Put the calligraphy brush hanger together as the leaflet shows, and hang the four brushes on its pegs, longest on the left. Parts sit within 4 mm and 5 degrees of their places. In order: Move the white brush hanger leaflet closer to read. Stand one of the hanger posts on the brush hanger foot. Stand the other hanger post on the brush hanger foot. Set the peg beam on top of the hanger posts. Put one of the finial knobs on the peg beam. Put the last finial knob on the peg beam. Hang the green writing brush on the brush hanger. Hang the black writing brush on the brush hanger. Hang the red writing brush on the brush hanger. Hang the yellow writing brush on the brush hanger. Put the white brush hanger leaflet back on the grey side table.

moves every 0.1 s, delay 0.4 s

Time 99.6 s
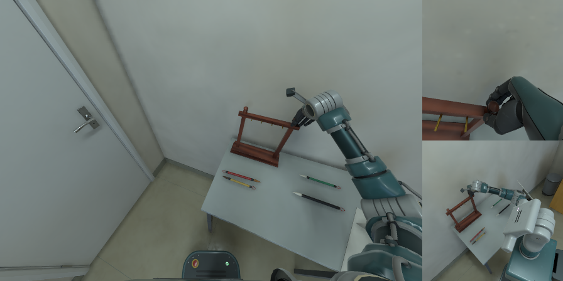C549 R593610373490598520566492574013t516531624i522559626m504559626r488552621l472554609e606594269

Rt500498500i500503500m500503500r500504500l500504500
Rt500493500i500510499m500509500r500509500l500512500
R498499498m500509500r500514500
Rt500497500r500513500l499513500
Ri499502500r500509500l500508500
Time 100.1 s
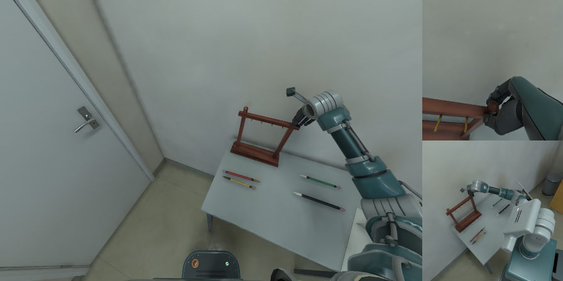C549 R593610373490598520566492574018t515528625i522561626m504561626r488554621l473556609e606594269

R499499499
hold
R499495499
R499489499
R499485499
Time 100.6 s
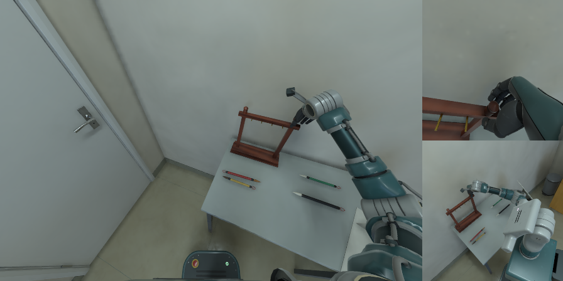C549 R593610373490598520566492574033t515523625i521571625m504571626r488570621l472572609e606594269

R498483499
R498480499
R499476499
R499479498
R499489498
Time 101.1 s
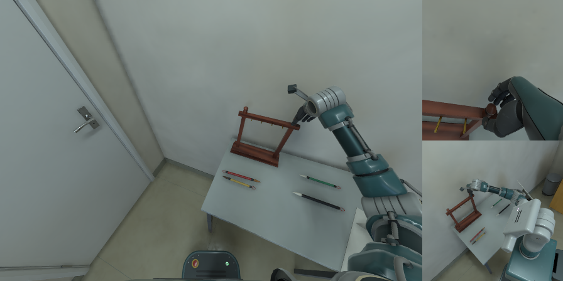C549 R593606373490598520566492574033t515523625i521571626m504571626r488571621l473573609e606593271

hold
R499499499
hold
Rt500499500i500502500m500499499
Rt500492501i499510502m500491495r500495498l500499500
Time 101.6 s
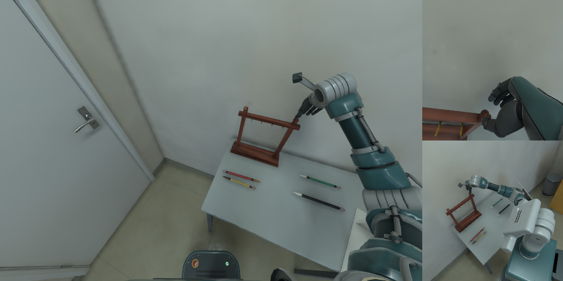C549 R593598373490598520566491574033t515523625i521571626m504571626r488571621l473573609e606590273

Rt500479501i497523501m501478478r501482487l503486496
Rt500470499i495530498m502474459r502470467l506469480
Rt500473497i495524496m501483459r502475453l506468462
Rt500483497i498514497m500495476r501490462l502482458
Ri499505498m501499491r501499478
Ri500501500m500500495l500501487
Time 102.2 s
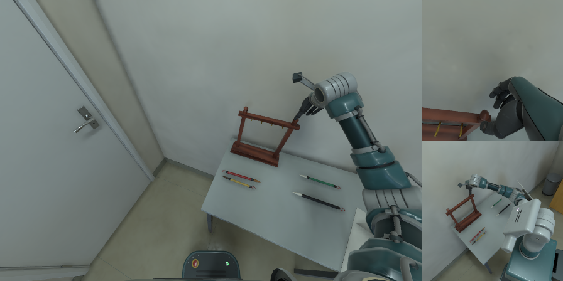C549 R593597373490598520566491574050t515505626i519592627m505549603r489551607l477557604e606590273

Ri499500500m501500495r500500498
Rr500500498l501500498
R499500498t500508502i499491502
R504505495499499500500t500514502i500488502
R510512491499498500500t500515500i500489501
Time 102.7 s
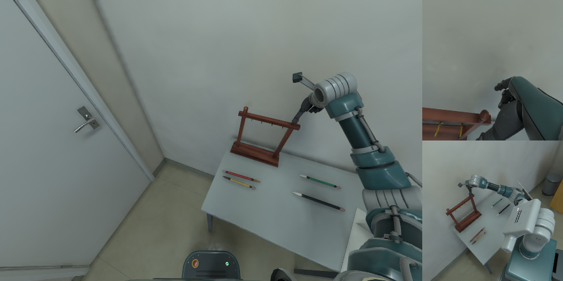C549 R593597373490598520566491574072t515488623i516606624m506543576r490540567l478539561e606590273

R519521486498496499500t500512496i500489495
R526529481496494499500t500509491i500489490
R531535478495493500500t501512484i501488484e518494466
R532538477495492500500i501489486
R532540478495491499500t501511490i501490492
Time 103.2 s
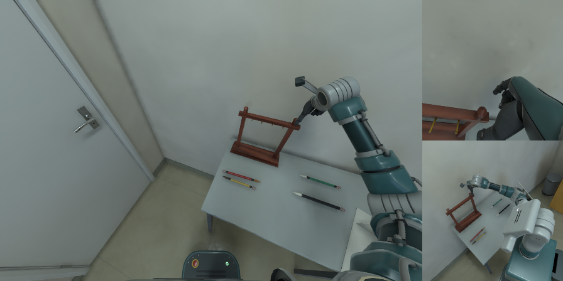C549 R597603370490598518564493576048t515504624i515591625m506543574r490540566l479539560e609591268

R531541479496491498500t501511496i501490497
R530542479496491496500t501507499i501495500
R530542479497492494500i501495500
R529543479497493492500i501497500
R529543479497494491500i500497500
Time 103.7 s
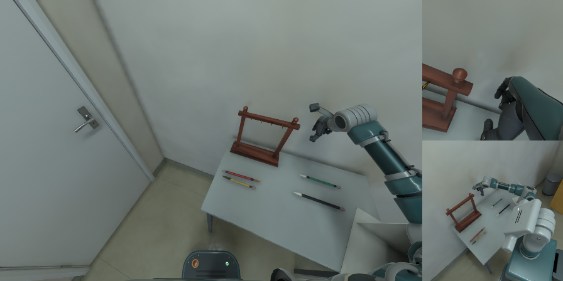C549 R614623359490599508552499585023t517520607i517572608m506543574r490540566l479539560e616587251

R529543479497495490500t500503499
R529543479497496488500t500500499
R528543479496497487500t500503499i501496499m500500499r500500499l500500498
R527543479496499487500t499500500i500499500m499500500r499500500l500500499
R525543480495500487500t500502499i500498499m500500499r500500499
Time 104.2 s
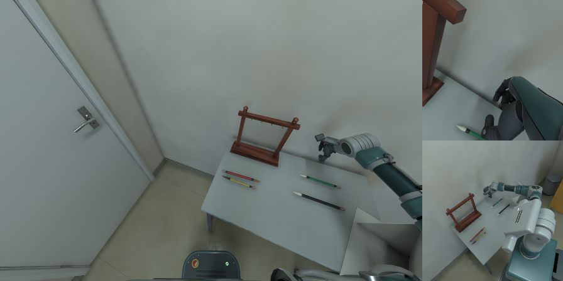C548 R631647348503600501541497591016t517524607i517567608m506543574r490540566l479539560e618585242

R523542482495500488500t500501500i499502500m500500501r500500501l500500501
R516538487496500490500
R509533492497500493500
R503525496
R500516498499499498500
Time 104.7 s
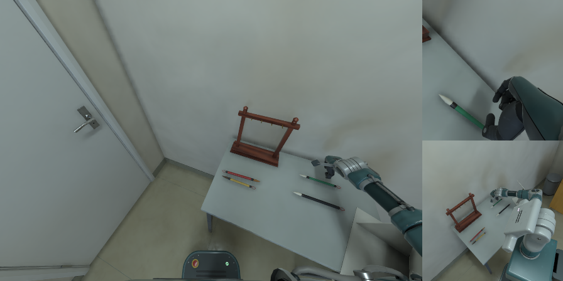C548 R646670338525596493538496592012t517527606i518565607m506543574r490540566l479539559e615594241

R498507499
R499501499
hold
hold
R498502498501501500500
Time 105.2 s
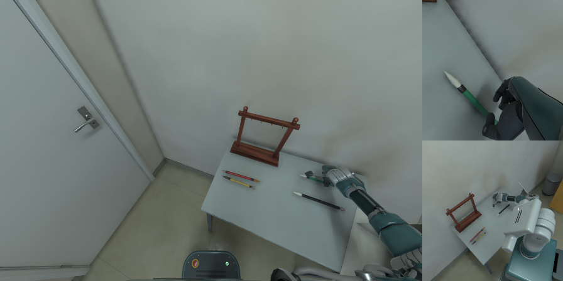C548 R649682336532594490537497593013t517527606i517567607m506543575r490540566l479539560e611601243

R498506498501502501500
R498511498
R498513499
R498512498
R499507498
R499503499
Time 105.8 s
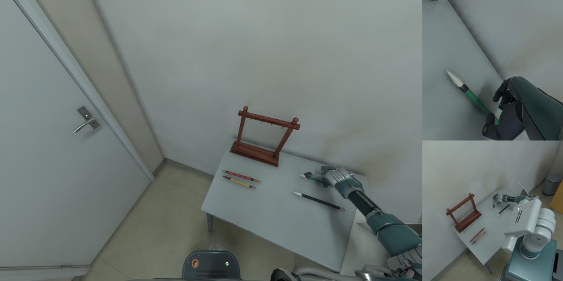C548 R649684336531595491538497592013t517527606i517567607m506543575r490540566l479539560e609603244

R499501499
hold
hold
Rt500502500i500498500
Rt500505500i500496500
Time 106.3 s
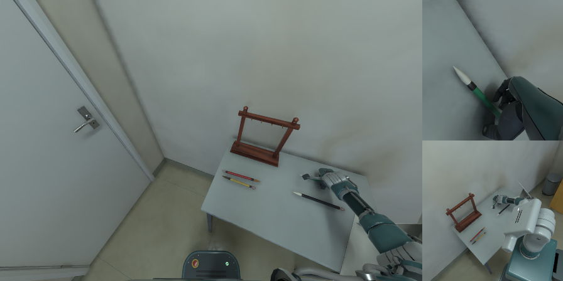C548 R649689336531595490539497592013t517527606i517567607m506543575r490540566l479539560e607606245

Ri500495500
Ri500495500
Ri500495500
Rt500501500i500495500
Rt500502500i500495500
Rt500503500i500495500
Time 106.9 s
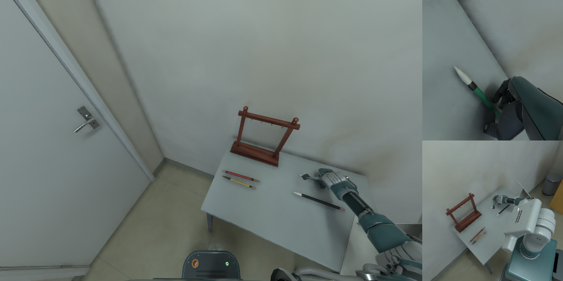C548 R649689336531595490539497592006t517532606i518562608m506543575r490540566l479539560e607606245

Rt500504500i500495500
Rt500500499i500499499
Rt501502498i501497497m500500498r500500498l500500499
Rt501505497i501495496m500500497r500500497l501500497
Rm500500497
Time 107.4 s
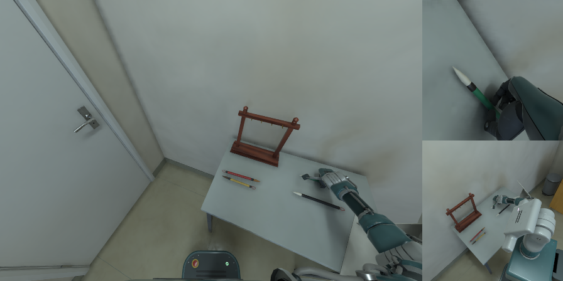C548 R649689336531595491539497592001t517534607i518557609m506543575r490540566l479539560e607606245

Rt501506497i501494497m500500497r500500497
Rm500500497r500500497l501500497
Rm500500497
Rm500500497r500500497
R499498499m500500497r500500497l500500498
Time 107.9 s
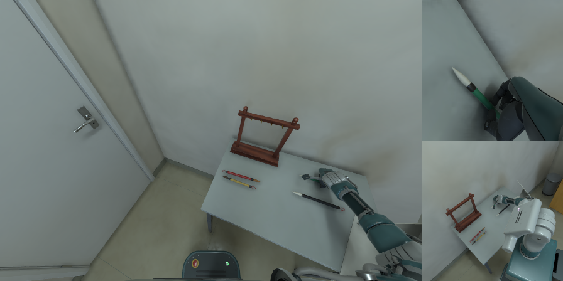C548 R649689336531595490539497592001t518534606i519557608m506543571r490540563l479539557e607606245

R498491499
R498481500500499498500m500500497r500501497l500500498
R497471503498495496500
R493465509495491494500
R485463516491489492500t500506497m500501498r499501499l500501499
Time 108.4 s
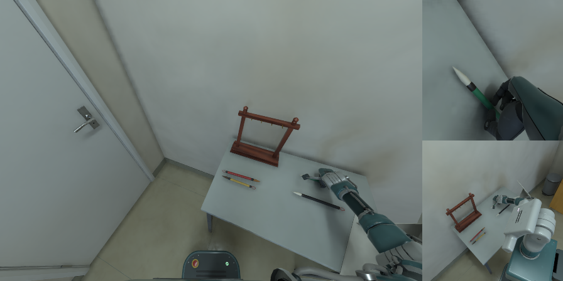C548 R649688336531595491538497592001t518534606i519557608m507543567r490540559l479540554e608605244

R475465520490488490500
R466469519492489487500e500495513
R460474515496489484500t500504498i501495498m500501499r500502499l500501499
R458478512500490483500t500503498i501496499m500501500r500502500l500501500
R458482509503491483500t500504498i501496498m500500501
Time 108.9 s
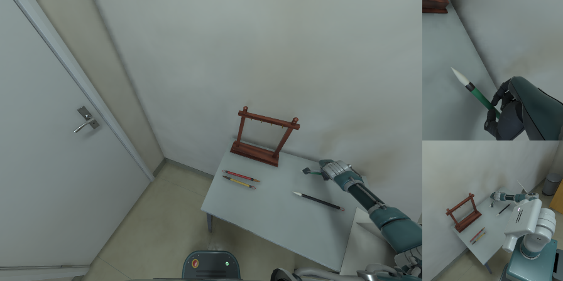C548 R643671342544589487524503597001t518534606i519557608m507544563r490541557l479540552e612598246

R460483507505491483500t500505497i501495497m500500501
R461485505506491482500i501494497r500500499
R462487504507491483500t501506497m500500499l500500499
R463488503507491483500
R464488502507490484500
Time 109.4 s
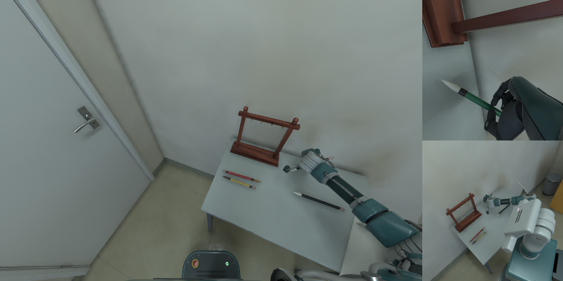C549 R624659348570571497506498600002t517534606i519556608m507545564r490543557l478541552e610601248

R465489502508490484500e493510501
R466489502508490484500
R466489503508490484500
R467490502508489485500t500505497r500501500
R468490502508488485500t500506497
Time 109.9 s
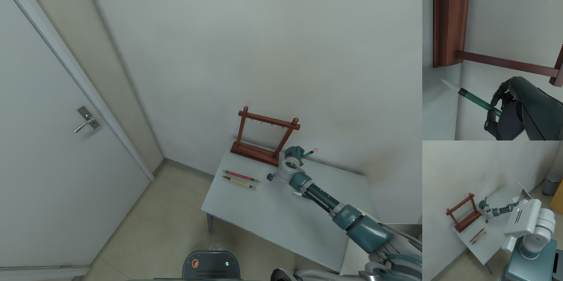C548 R606652351587546518487486598002t518534606i519556608m507545563r490543556l478541551e606608248

R470489502507488485500
R470490503507488485500
R471490504507488486500t501505497
R472490504507487486500i501495497
R474490505506486486500t500502498i500497498m500500501r500499501l501500501e501496506
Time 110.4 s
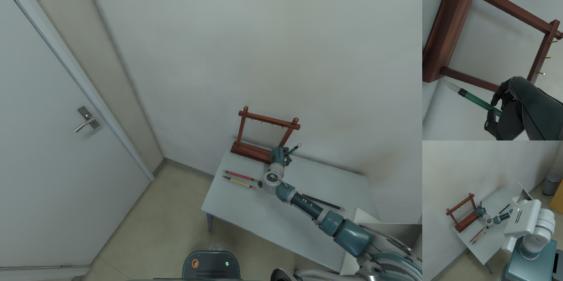C548 R590645354590517540463479591002t517534606i519556608m507545563r490543556l478541551e602612248

R475490506505486486500m500500502r500499502l501500502e503494507
R477490508504486486500t500503498
R480491510504486486500t500502499m500500502
R483491513503485487500r500500501l500499501
R487493516501486488500
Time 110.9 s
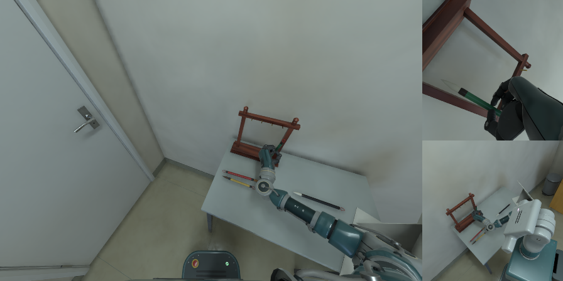C548 R575639358579489561438482577002t518534606i519557608m507545564r490543557l478541552e601613251

R494496518500488489500i501496498
R499499518500490491500t500504498
R502500516500494494500t500503498r500500499l501501499
R503501513500497497500i500497498l501501500
Rt500502499r500499500
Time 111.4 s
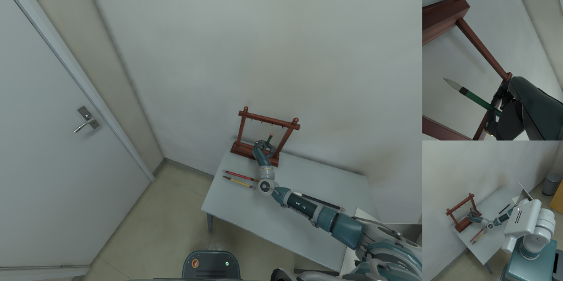C548 R567634366557471577419496558002t518534606i518557608m507545565r490542559l478540553e603609255

R500500501m500499501l500500501
Rr500500501
hold
R499499499
R499498498498500501500
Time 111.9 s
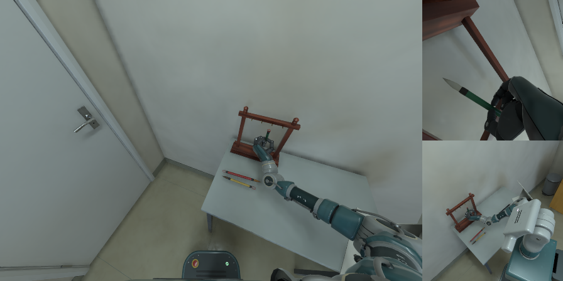C549 R568635372550467580415500553002t518534606i518557608m507545566r490542558l479541553e603608258

R499498497495499503500
R499498497491499506500
R499497497488498508500
R498497496487497508500
R498498495488497508500
